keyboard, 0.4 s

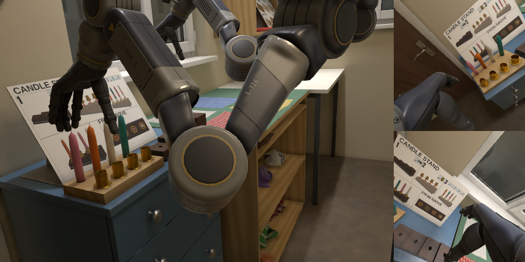R -104 66 1079, 0 100 0, -86 0 51, 96, tips 15 -12 123, 21 106 124, 4 106 125, -13 107 122, -28 104 102. L -218 156 609, 0 100 0, 86 0 -51, 96, tips 15 12 123, 21 -106 124, 4 -106 125, -13 -107 122, -28 -104 102. Base. Camera 1121, -2 29 96, 100 8 0

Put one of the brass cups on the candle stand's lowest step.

R> d1 r1 L> d1 r1 B 22 -22 2.0
